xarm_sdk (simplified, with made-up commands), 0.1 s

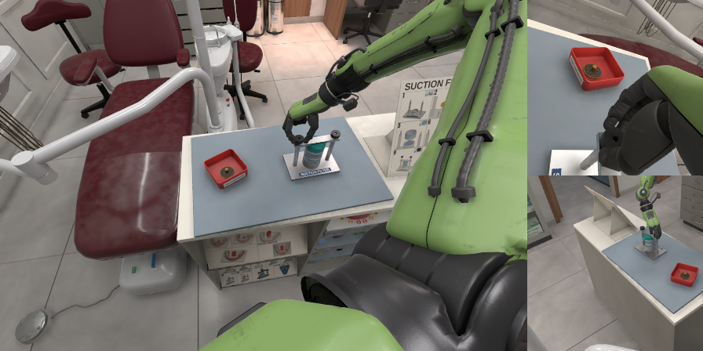R 474 -378 155, -11 6 -99, 70 72 -3, 21, tips 15 28 124, 24 63 125, 6 65 126, -10 43 57. Base. Camera 112 -37 639, 50 -30 -81, -52 -86 0
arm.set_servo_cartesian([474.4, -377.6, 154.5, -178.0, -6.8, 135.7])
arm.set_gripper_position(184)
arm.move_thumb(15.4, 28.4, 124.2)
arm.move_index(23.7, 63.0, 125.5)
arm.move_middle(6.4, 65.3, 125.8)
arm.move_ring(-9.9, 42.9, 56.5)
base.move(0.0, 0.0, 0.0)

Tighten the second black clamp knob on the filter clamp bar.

arm.set_servo_cartesian([473.9, -380.2, 154.3, -177.9, -4.2, 142.7])
arm.set_gripper_position(210)
arm.move_thumb(15.4, 26.4, 124.2)
arm.move_index(23.7, 65.0, 125.5)
arm.move_middle(6.3, 67.3, 125.8)
arm.move_ring(-10.1, 42.9, 55.5)
base.move(0.0, 0.1, 0.0)
